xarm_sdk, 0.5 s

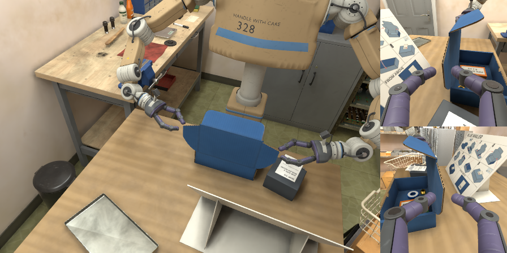R 439 -206 193, 26 94 -21, 96 -26 0, 23, tips 0 -20 146, 0 20 146. L 441 181 193, 25 -95 -21, -97 -25 0, 22, tips 0 20 145, 0 -19 147. Base. Camera 1150 59 887, -70 -22 -68, -33 94 4
right.set_servo_cartesian([439.4, -206.2, 193.2, 179.9, -78.0, 74.9])
right.set_gripper_position(156)
right.move_thumb(0.0, -20.2, 145.7)
right.move_index(0.0, 19.6, 146.4)
left.set_servo_cartesian([440.7, 181.4, 193.1, 178.7, -77.8, -74.0])
left.set_gripper_position(151)
left.move_thumb(0.0, 19.8, 145.5)
left.move_index(0.0, -19.2, 146.5)
base.move(0.0, 0.0, 0.0)

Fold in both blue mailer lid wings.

right.set_servo_cartesian([441.2, -182.4, 187.9, 180.8, -77.9, 72.3])
right.set_gripper_position(56)
right.move_thumb(0.0, -12.7, 145.6)
right.move_index(0.0, 11.1, 146.4)
left.set_servo_cartesian([442.7, 156.5, 186.9, 178.7, -77.9, -73.3])
left.set_gripper_position(40)
left.move_thumb(0.0, 10.9, 146.3)
left.move_index(0.0, -10.2, 146.6)
